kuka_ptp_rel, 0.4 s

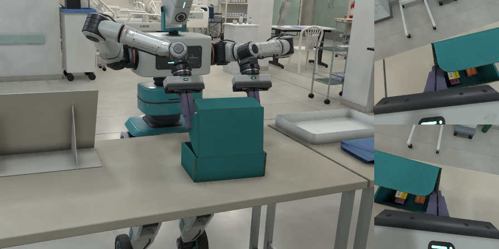R joints 122 27 -118 98 -94 63 70, 590 -124 171, 51 -1 -86, 2 -100 2, 2. L joints 104 31 -96 93 -104 72 55, 613 112 170, 51 -8 -86, -17 -98 -2, 2. Torso joints 297. Base. Camera 1892 -666 607, -89 36 -29, 37 93 3

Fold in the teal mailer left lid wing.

R: PTP_REL {A1 -1.79, A2 -6.32, A3 -9.45, A4 19.69, A5 -37.45, A6 7.47, A7 46.82}
R: GRIP(0.0)
L: PTP_REL {A1 -5.68, A2 3.67, A3 -8.71, A4 23.09, A5 -38.58, A6 1.22, A7 36.89}
L: GRIP(0.0)
